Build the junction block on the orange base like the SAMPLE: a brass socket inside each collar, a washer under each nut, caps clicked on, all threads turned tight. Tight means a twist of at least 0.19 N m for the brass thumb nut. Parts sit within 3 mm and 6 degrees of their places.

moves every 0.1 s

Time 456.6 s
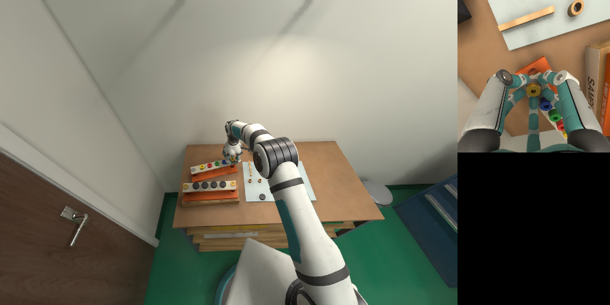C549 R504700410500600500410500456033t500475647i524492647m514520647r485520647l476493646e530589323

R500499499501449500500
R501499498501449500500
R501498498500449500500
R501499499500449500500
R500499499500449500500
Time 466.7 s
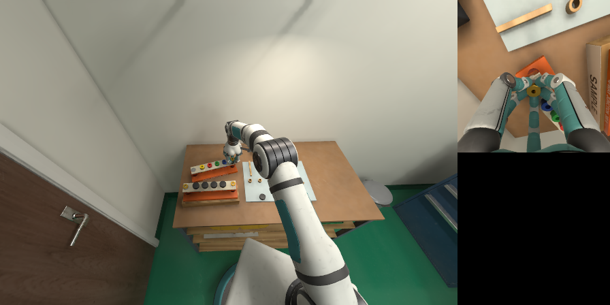C549 R504701410500600500402500478019t500482646i518494646m510514646r490515646l483494646e530590323

R501498498500551500500m489485490
R500498498500550500500
R500498498500550500500
R501498498500551500500
R501498498500551500500
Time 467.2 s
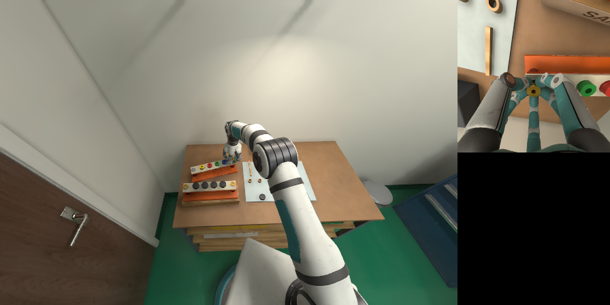C549 R504701410500600500426500567019t500482646i517494646m510514646r490515646l483494646e530590323

R501498498500551500500
R501498498500551500500
R500498498500551500500
R500498498500550500500
R500498498500550500500
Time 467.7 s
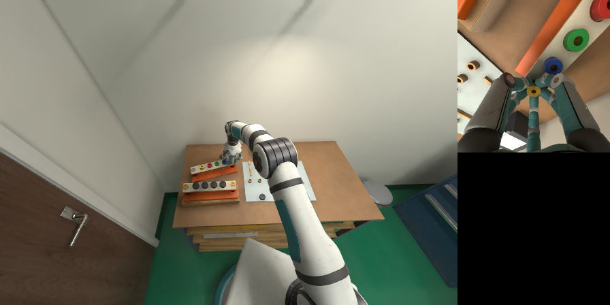C549 R504701410500600500513500599019t500482646i517494646m511514646r490515646l483494646e530590323

R501498498500551500500
R501498498500551500500r508484490l516507490
R500498498500551500500
R500498498501551500500
R500498498501551500500
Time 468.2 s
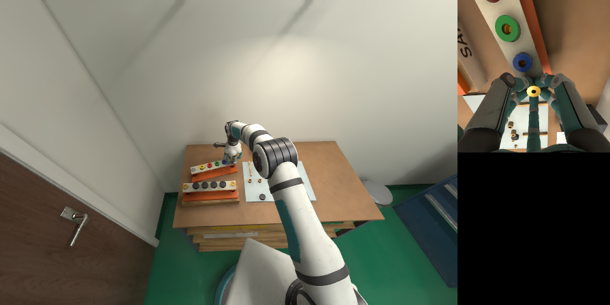C549 R504701410500600500584500554019t500482646i518494646m511514646r490515646l483495646e530590323

R500498499500550501500
R500498499500550501500
R500498499500551500500
R500498499500551500500
R500498499500551500500
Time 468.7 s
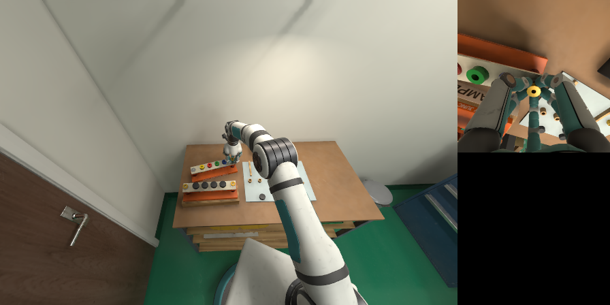C549 R504701410500600500589500453019t500482646i518494646m511514646r490515646l483495646e530590323

R501498498500551500500
R500498498500550500500
R500498499500537500500
R500498499500517500500
hold
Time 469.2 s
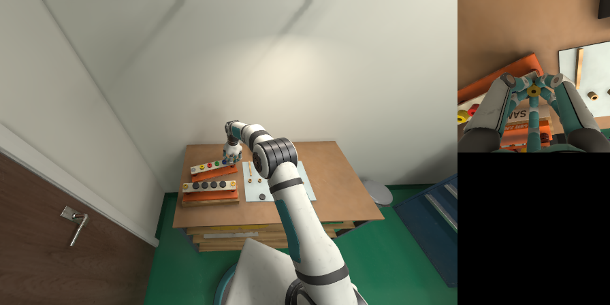C549 R504701410500600500544500410019t500482646i518494646m511514646r490515646l483495646e530590324

Ri484507490
Rt500511494i485507491m490486490r507485491l516506491
R501498499501499500500t500505497i493503496m495493496r504492496l508503496
R501497498501497500500t500499500i500499500m500499500r501500500l500501500
R500497498500491500500m501500500r500501500l499500500
R500497499500483500500i500499500m500501500
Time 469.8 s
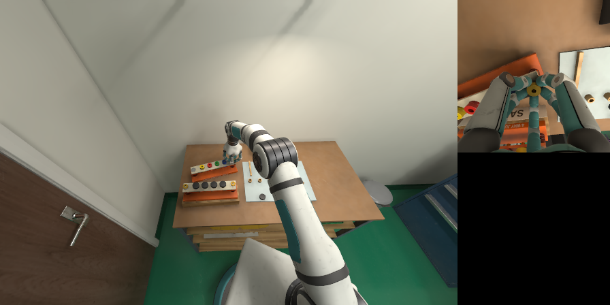C549 R504701410500600500550500413023t500480646i519494647m512516647r489516647l481494647e530590323

R501497499500471500500t500500499i500500499m500500499r499500499l499500499
R501497499500458500500t500499499i501500499m501500499r499501499
R501498498500451500500t500495500i504499500m503502499r498503500l496499500
R501499498500449500500t500496500r498504499
R501499499500448500500i502499500m502503500r498503500
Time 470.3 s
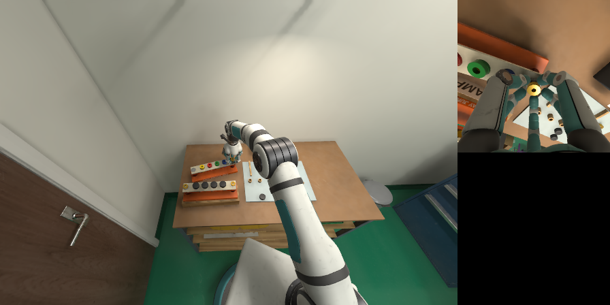C549 R504700410500600500598500483030t500476646i522493646m514518646r487519646l478493646e530589323

R500499499500448501500t500499500i501499500l498499500
R500499498500449501500
R501499498500449500500
R501498499500449500500i501500500
R501498499500449500500
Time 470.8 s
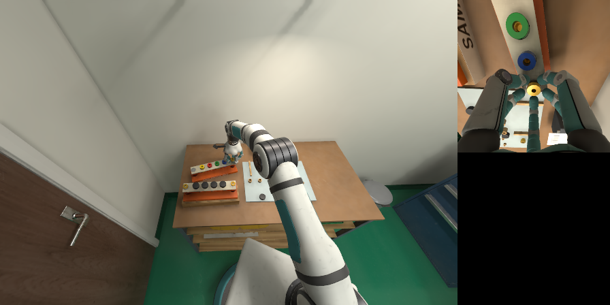C549 R504700410500600500570500572033t500476646i523492646m514520646r486520646l477492646e530590323

R501499498501449500500
R500499498501449500500
R500498499500449500500
R501499498500449500500
R501499498500448500500
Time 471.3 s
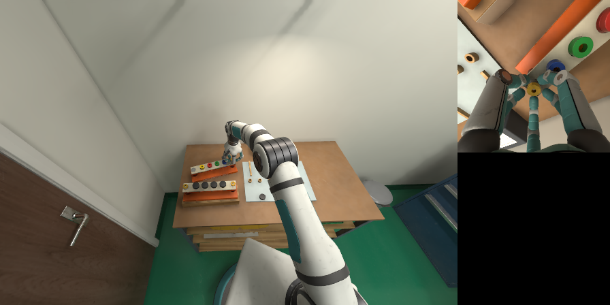C549 R504701410500600500480500598033t500476646i524492646m514520646r486520646l476492646e530589323

R501498499500448500500
R500499499500449500500
R500499499500449500500
R500498498500449500500
R501498498501449500500
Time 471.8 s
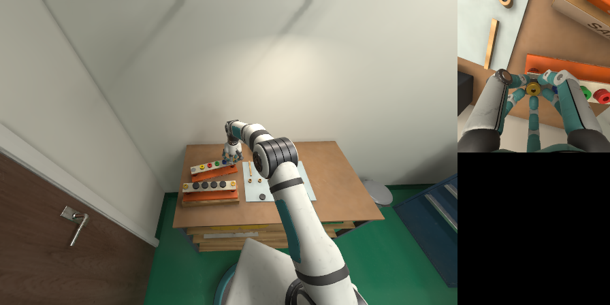C549 R504700410500600500408500539033t500476646i524492646m514520646r486520646l476492646e530590323

R501499499501449500500
R501499499500449500500
R501499498500449500500
R500498499501448500500
R500498499501448500500
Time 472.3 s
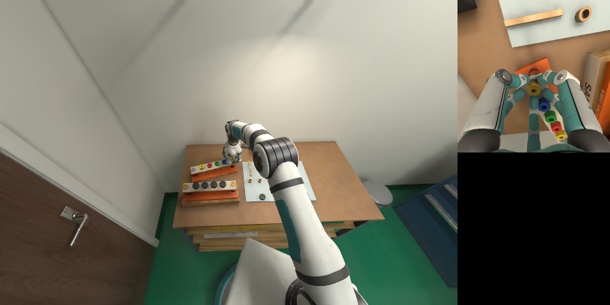C549 R504700410500600500417500445033t500476646i524492646m514520646r486520646l476492646e530589323

R500499498500449500500
R501499498500449500500
R501499499500449500500
R501498499500449500500
R501498498501455500500
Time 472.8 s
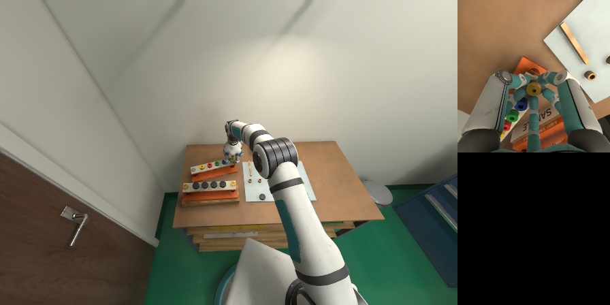C549 R504701410500600500488500401033t500476646i524492646m514520646r486520646l476492646e530590323

R500498498501474500500
hold
hold
R501499499
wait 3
R501499498
hold
hold
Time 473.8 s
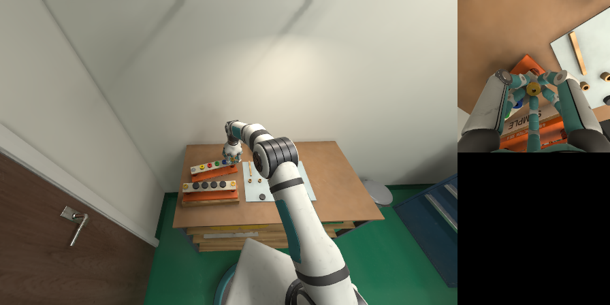C549 R504701410500600500511500401033t500476646i524492646m514520646r486520646l476492646e530589323

R501499499500501500500t500499500
R501500499500502500500t500503500i497501500m498497500r502498500l504501500
R501500498500505500500t500505500i496501500m497497500r502497500
R500499498500509500500t500504500m497497500l504501500
R500498499500516500500t500503500i496501500m497496500r502497500l505502500
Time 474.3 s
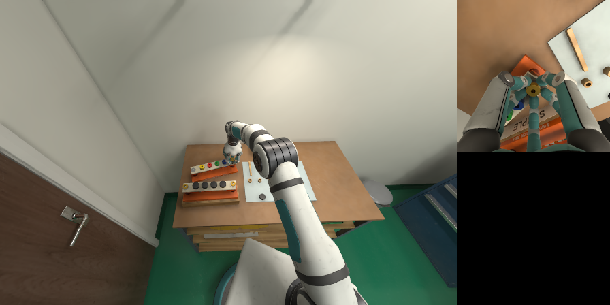C549 R504701410500600500500500400026t500479646i520493646m512517646r488517646l480493647e530590323

R500499499500524500500t500504500i496501500r502497500
R501499499500535500500i496501500m498497500r502497500l502501500
R501499498500545500500t500499500i499501500m499499499r500499500l502500499
R501499498500550500500t500504497i493503496m495493495r504494496l509502495
R501499498500551500500t500509494i487505492m491488491r508488492l516504491
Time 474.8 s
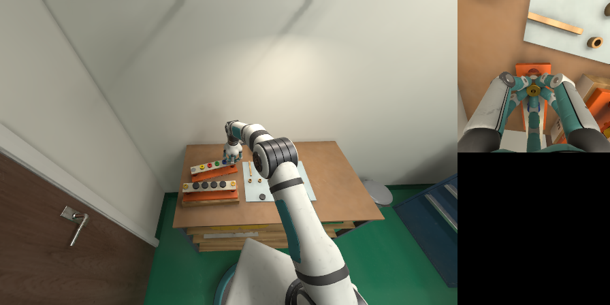C549 R504701410500600500430500428021t500481646i517494646m511514646r489516646l482495647e530590323

R501499499500551500500t500513493i483506490m488486490r510485490l519505489
R501498499500551500500i485505491
R501498499500551500500r509486491
R501498498500550500500t500511495
R501498498500550500500
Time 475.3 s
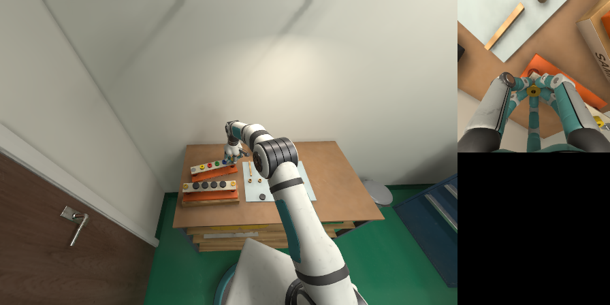C549 R504701410500600500401500516020t500482646i517495646m511514646r489515646l483495646e530590323

R501498499500551500500
R501498498500551500500
R501498498500551500500
R501498498500551500500
R501498498500550500500
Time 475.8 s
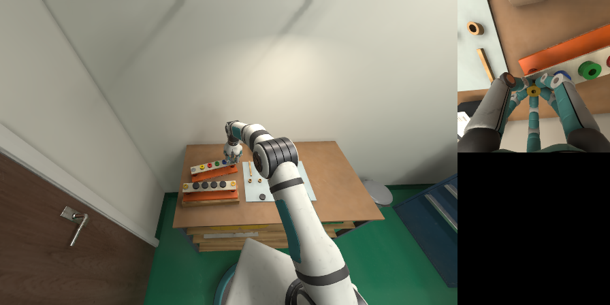C549 R504701410500600500457500590020t500482646i517495646m511514646r489515646l483495646e530589323

R501498498500550500500
R501498498500551500500
R501498498500551500500t500511494i484503491
R501498498500551500500
R501498498500551500500
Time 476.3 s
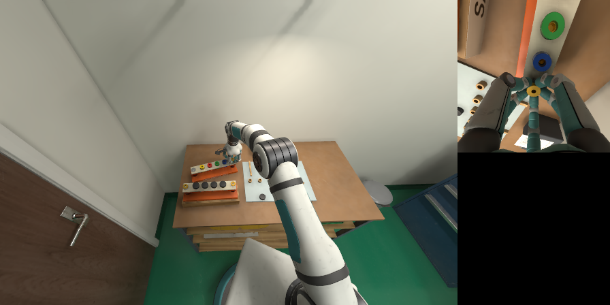C549 R504701410500600500549500587020t500482646i517494646m511514646r490515646l483495646e530590323

R501498498500551500500
R501498498500550500500
R501498498500550500500
R501498498500551500500
R501498498500551500500
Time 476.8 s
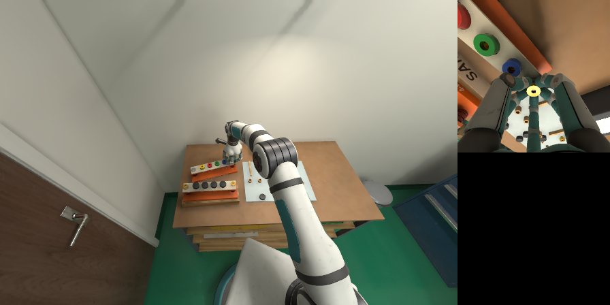C549 R505701410500600500598500519020t500482646i517494646m511514646r490515645l483495646e530590323

R501498498500551500500
R501498498500551500500
R501498498500551500500m488488490
R501498498500550500500
R501498498500550500500
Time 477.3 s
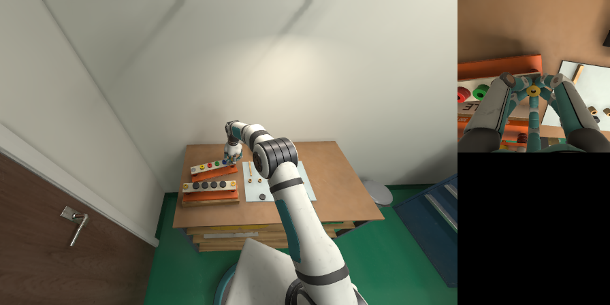C549 R505701410500600500565500424020t500481646i517494646m510514646r490515645l483494646e530590323

R501498498500538500500
R501498498500517500500
hold
hold
R500497498501498500500t500509495i489503494m492492494r506490494l513504493
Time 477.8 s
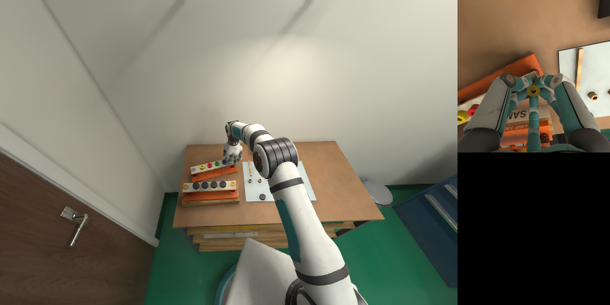C549 R505701410500600500544500410020t500481646i517494646m510514646r490515645l483494646e530590323

R500497498501494500500t500503499i497501499m498497499r502497499l504501499
R501496499500487500500t500499500i500499500m501500500r500501500l499500500
R501496499500479500500i500499500
R500496498500466500500t500499499i500499499m500500499r500501499l500500499
R500497498500454500500i501499499m500501499l500500499
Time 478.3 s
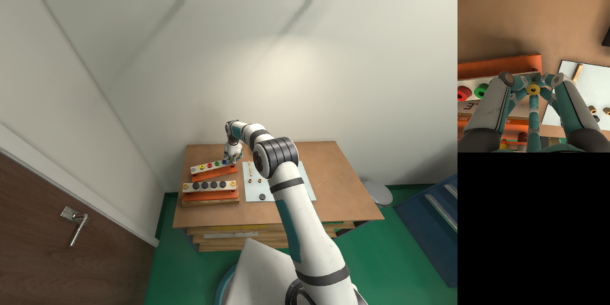C549 R504700410500600500578500437024t500479646i519493646m511516646r489516646l481493647e530589323

R500498499500449500500t500497500i503499499m502502499r498502500l497500499
R501499499500449500500t500496500i503499500m502503500r498503500
R501499498500449500500t500498500m502502500r499502500
R501499498500449500500t500499500m502502500r499501500l498499500
R500498499500449500500i502500501m501502501r499501501
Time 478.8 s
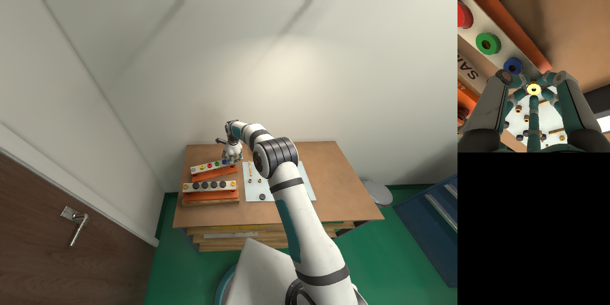C549 R505700410500600500596500529030t500476646i522493646m514519646r487519646l477493646e530589323

R500499499500449500500
R500499499500449501500t500499501m501501501r499501501l499500501
R501499498500449501500
R501498498501449500500r499501500
R501498499501449500500
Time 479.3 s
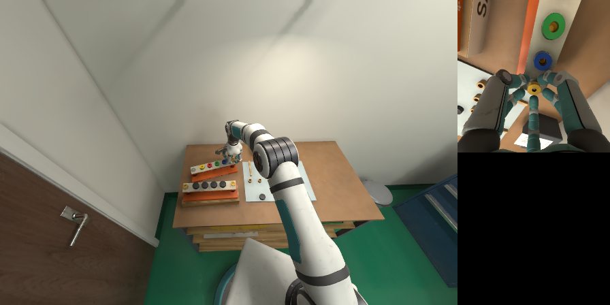C549 R504700410500600500531500595033t500475647i523493647m515520647r486520647l476493647e530589323

R500499499500449500500
R501499498500449500500
R501499498500449500500
R501498499500449500500
R500499499500449500500
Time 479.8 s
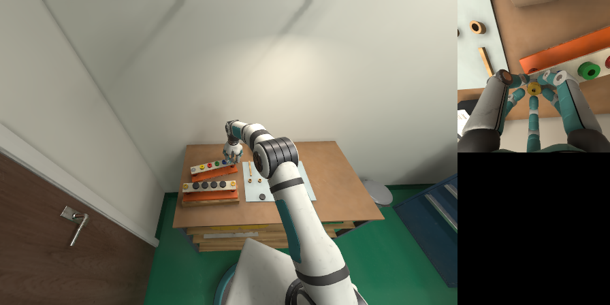C549 R504700410500600500439500579034t500475647i523493647m515520647r485520646l476493647e530589323

R500498499500449500500
R501499498500449500500
R501499498501449500500
R501498499501449500500
R500498499500448500500
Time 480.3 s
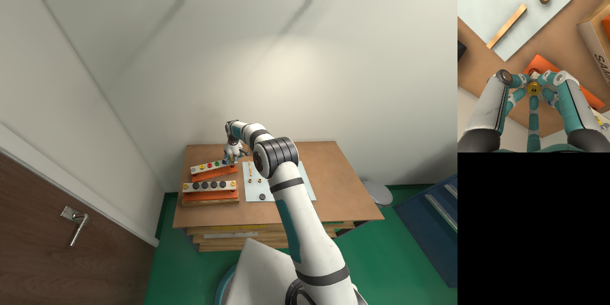C549 R505700410500600500400500504034t500475647i523493647m515520647r485520646l476493647e530589323

R500499498500448500500
R500499498500449500500
R501498499500449500500
R501499499500449500500
R501499499501449500500
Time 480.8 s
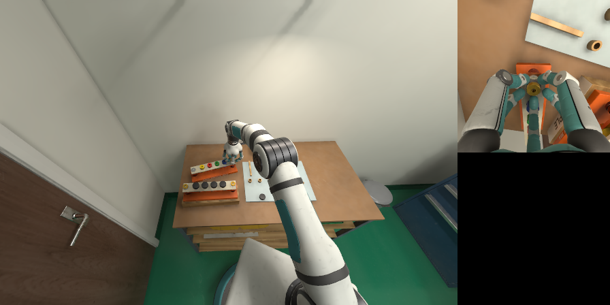C549 R505700410500600500441500419034t500475647i523493647m515520647r485520646l476493647e530590323

R500498498501453500500
R500498498500471500500
R500499498500490500500
R501499499
R501498499500500501500
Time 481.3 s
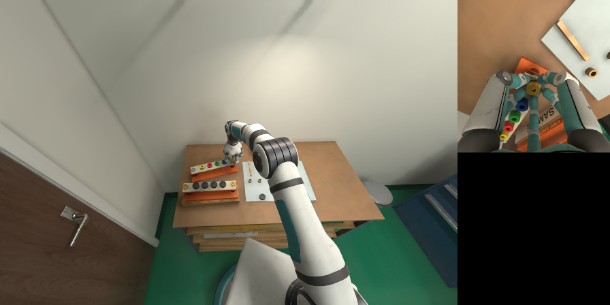C549 R504700410500600500482500402034t500475647i523493647m515520647r485520646l476493647e530589323

hold
R501499499500500500500
hold
R500499498t500503500i498500500m499499500r501499500l503501500
R500500498500501500500t500506500i495501500m497496500r503496500l506502500
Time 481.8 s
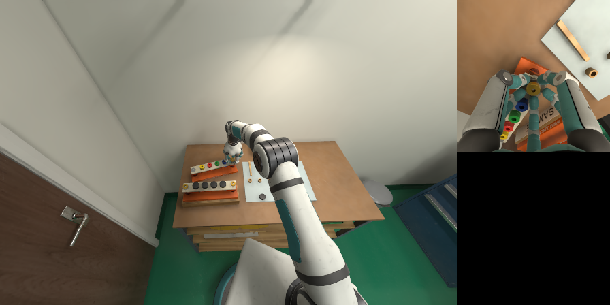C549 R504701410500600500482500402032t500476647i523493647m514519647r486520646l477493647e530589323

R500502499500503500500r505493500
R501501499500505500500t500506500i495502500m497496500r503496500l506502500
R501499498501509500500t500506500i495502500m497496500r503496500l506502500
R501499498501516500500t500502499i499501499m499499499r501498499l503500499
R501499498500524500500t500507495i491503494m493492494r506490494l512503493
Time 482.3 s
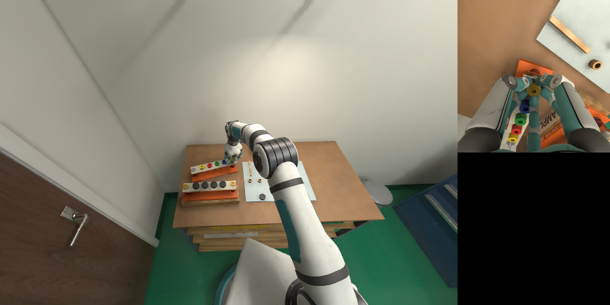C549 R504701410500600501463500407022t500481648i518494647m512516647r489516647l482495648e530589323

R501500498499535500500t500514491i482506488m488485488r511483488l520505487
R501499498500545500500t500518489i477508485m485481485r514479484l525507483
R501498498500549500500t500517490r514480485
R501498498500550500500i479508486m487481486l524505484
R501498498500550500500i479508487
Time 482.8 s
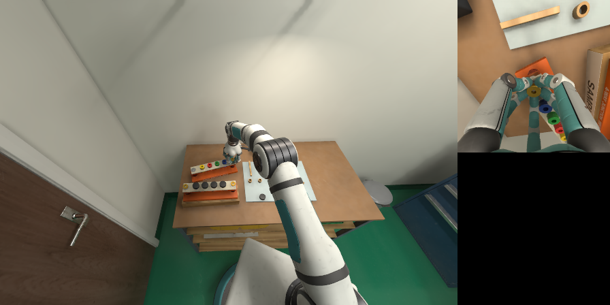C549 R504702410500600500409500459019t500483646i516494646m510515646r490515646l483496646e530590323

R501498498500550500500
R501498498500551500500
R501498498500551500500
R501498498500550500500
R501498498500550500500i479509487m487482487r512480486l524504485
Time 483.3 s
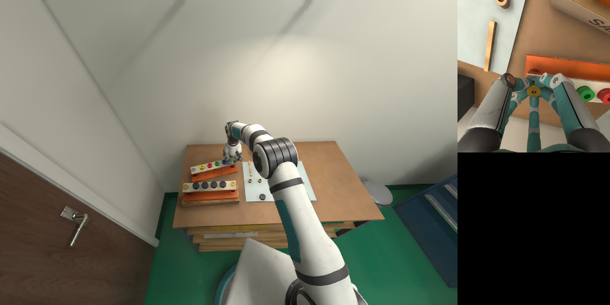C549 R505702410500600500419500559019t500483646i517494646m511515646r490515646l483496646e530590323

R501498498500550500500
R501498498500550500500
R500498498500550500500
R500498498500550500500
R501498498500551500500i479509486l524503485
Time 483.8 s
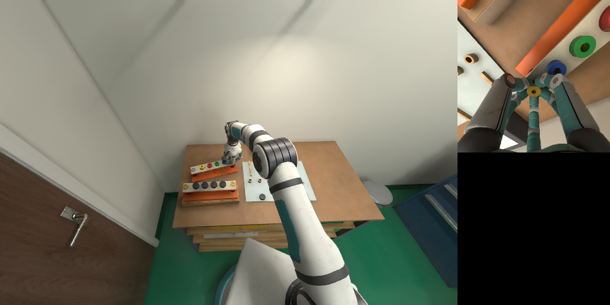C549 R504702410500600500501500600019t500483646i517494646m511515646r490515646l483496646e530590323

R501498498500551501500
R501498499500550500500
R501498499500550500500
R501498498501550500500
R501498498501549500500t500511494i485508491m491487492r507485491l518501490
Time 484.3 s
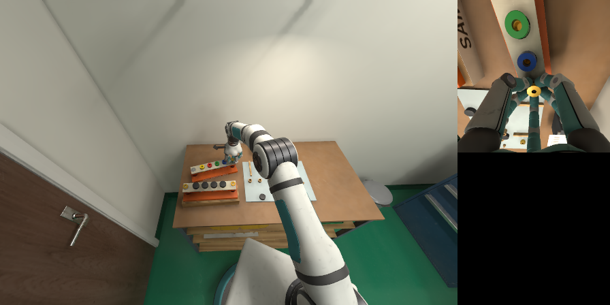C549 R504702410500600500582500558019t500482646i517493646m511514646r491515646l483496646e530590323

R500498499500543500500t500512493i484509490m490486491r508484490l519501489
R500498499500534500500t500512494i485509491m490488492r507485491l518500490
R501498499500520500500t500513493i484510489m489487490r507484490l519501489
Rt500514493i482511488m487485489r508481489l521502488
Rt500516491i480512486m486484487r509480487l523503486
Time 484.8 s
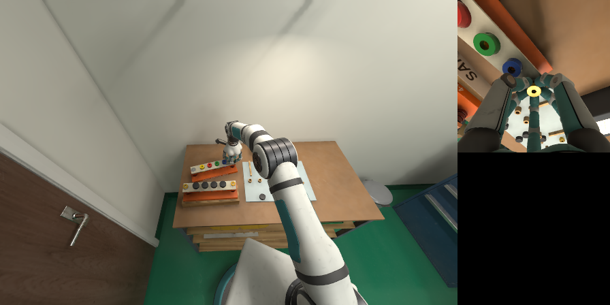C549 R504702410500600500598500520019t500482646i517493646m512514646r491515646l483495646e530590324

Rt500517490i479512485m485483486r510479486l524503485
hold
hold
R501498498500511500500
R501498498500522500500
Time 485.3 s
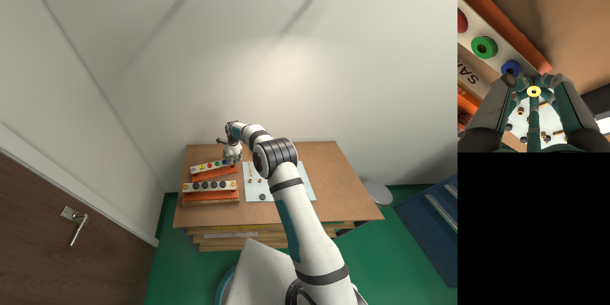C549 R504702410500600500599500514019t500482646i517494646m511514646r490514646l483495646e530590323

R501498499500527500500
R501498499500527500500
R501498499501518500500i480514486m485483487r508478486l523506486
hold
hold
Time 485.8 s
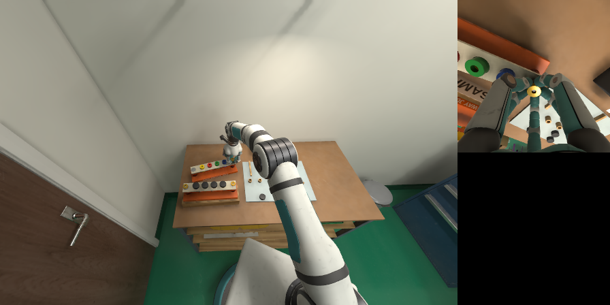C549 R504702410500600500598500478019t500483646i517493646m512514646r491515646l484494646e530590324

hold
R501498499500511500500
R501498499500522500500i480514485r508477485l523507485
R501498499500527500500
R501498498500527500500i480515485m483485486r506476485l523505485
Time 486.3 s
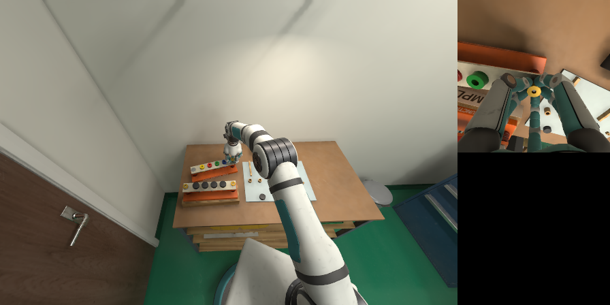C549 R504702410500600500586500449019t500483646i516492646m513513646r492516646l483495646e530590324

R501498498500518500500
Ri480516485r505475485l524503485
hold
Rm482486487r504474485
Rt500513494i484509490m488488491r507482490l518504490
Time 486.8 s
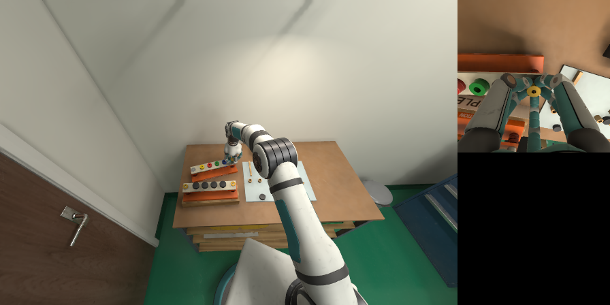C549 R504702410500600500581500441019t500482646i517493646m512513646r491515646l484494646e530590323

R501497498t500504498i494504497m496496497r502493497l506502497
Rt500499500i500499500m501500500r501501500l500501500
R501496498i501501500r500501500l500501500
Rt500500499m500500499l500500499
R501494499t500500499i501501499m500500499r499500499l500500499
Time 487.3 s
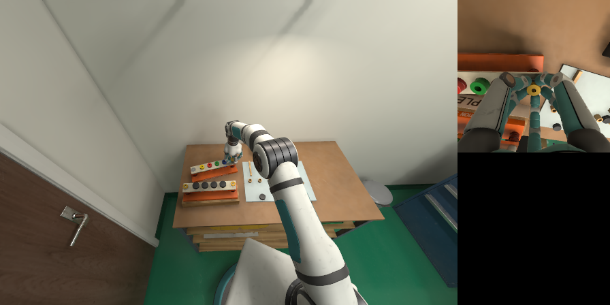C549 R504701410500600500580500440023t500480647i519492647m514514646r491517647l481494647e530590323

R501492499t500498499i502500499m502502499r498502499l498500499
R501490499t500494499i507499499m504507500r495505499l493498499
R502490498500499500500t500490500i510498500m505510501r492508500l489497499
R508493498500494500500t500491501m504509501r493507501l490497500
R515497497500488500500i506499501
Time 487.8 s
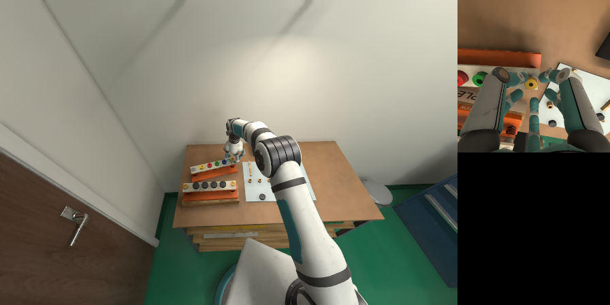C549 R507697410500600500584500446044t500470646i528490646m518524646r483524646l471491646e531587323

R525498497500480500500
R534498497500472500500r498501500
R543499496500466500500r499500500
R548499495500463500500
R551499495500462500500
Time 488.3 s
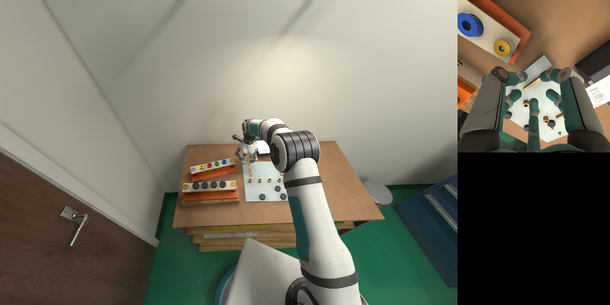C549 R528697408500600500600500502047t500469647i530490647m519525646r482525646l470490646e540582322

R551498495500462500500
R550499495500462500500
R550499495500462500500
R551499495500462500500
R551498495500462500500
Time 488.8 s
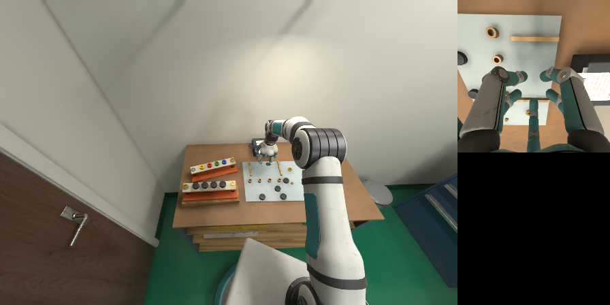C549 R556697407499600500574501567047t500469647i530490647m519525646r482525646l470490646e553578321

R550499495500461500500
R550499496501461499500
R551502496501462499500
R550507495500462500500
R546516495500463500500
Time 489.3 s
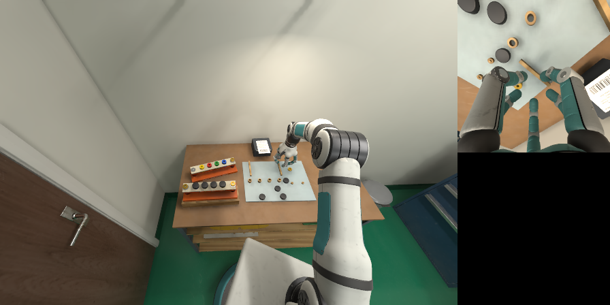C549 R580699405499600500518500598047t500469647i530490647m519525646r482525646l470490646e566579321

R541524496500466499500
R532527497500473499500
R523526497500481500500
R513519497501489500500
R506511498501495500500
